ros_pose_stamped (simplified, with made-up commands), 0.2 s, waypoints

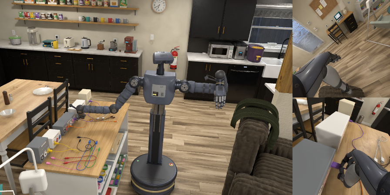R 131 -783 31, 6 -36 -93, -99 7 -9, 0, tips 16 38 106, 19 54 108, 7 45 63, -10 43 56, -22 41 51. L 409 457 471, 0 0 -100, -100 0 0, 96, tips 15 12 123, 21 -106 124, 4 -106 125, -13 -107 122, -28 -104 102. Base. Camera 1982 96 1198, -90 -10 -42, -12 99 4
right_pose: {position: {x: 0.1314, y: -0.7826, z: 0.0306}, orientation: {x: 0.663, y: -0.725, z: 0.157, w: 0.101}}
right_gripper: {position: 0.0000}
right_thumb: {thumb_x: 0.0162, thumb_y: 0.0384, thumb_z: 0.1060}
right_index: {index_x: 0.0188, index_y: 0.0540, index_z: 0.1078}
right_middle: {middle_x: 0.0069, middle_y: 0.0454, middle_z: 0.0628}
right_ring: {ring_x: -0.0102, ring_y: 0.0432, ring_z: 0.0559}
right_little: {little_x: -0.0221, little_y: 0.0415, little_z: 0.0512}
left_pose: {position: {x: 0.4095, y: 0.4567, z: 0.4707}, orientation: {x: 0.707, y: -0.707, z: 0.002, w: 0.001}}
left_gripper: {position: 0.0960}
left_thumb: {thumb_x: 0.0150, thumb_y: 0.0120, thumb_z: 0.1231}
left_index: {index_x: 0.0211, index_y: -0.1057, index_z: 0.1242}
left_middle: {middle_x: 0.0040, middle_y: -0.1062, middle_z: 0.1253}
left_ring: {ring_x: -0.0126, ring_y: -0.1069, ring_z: 0.1215}
left_little: {little_x: -0.0282, little_y: -0.1044, little_z: 0.1022}
base: {forward: 0.0000, left: 0.0000, turn_left: 0.000}

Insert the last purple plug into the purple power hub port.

right_pose: {position: {x: 0.1328, y: -0.7963, z: 0.0328}, orientation: {x: 0.664, y: -0.722, z: 0.162, w: 0.104}}
right_gripper: {position: 0.0003}
right_thumb: {thumb_x: 0.0185, thumb_y: 0.0469, thumb_z: 0.1014}
right_index: {index_x: 0.0210, index_y: 0.0440, index_z: 0.1023}
right_middle: {middle_x: 0.0069, middle_y: 0.0454, middle_z: 0.0627}
right_ring: {ring_x: -0.0103, ring_y: 0.0434, ring_z: 0.0556}
right_little: {little_x: -0.0216, little_y: 0.0416, little_z: 0.0518}
left_pose: {position: {x: 0.4102, y: 0.4520, z: 0.4723}, orientation: {x: 0.707, y: -0.707, z: 0.001, w: 0.000}}
